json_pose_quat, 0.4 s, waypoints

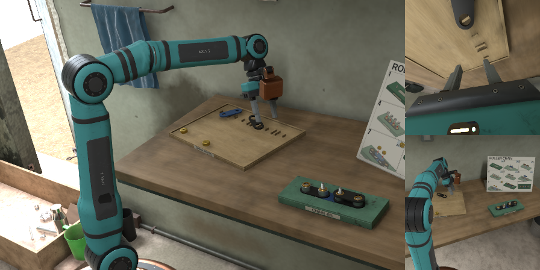R 637 -150 942, -14 -33 -93, 97 -25 -6, 49. Camera -495 -1451 1809, 49 74 -46, 78 -61 -14
{"arm": {"position": [0.637, -0.150, 0.942], "rotation": [0.087, 0.775, 0.606, -0.159], "gripper": 0.049}}

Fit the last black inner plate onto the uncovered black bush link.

{"arm": {"position": [0.667, -0.055, 0.921], "rotation": [0.075, 0.789, 0.589, -0.158]}}
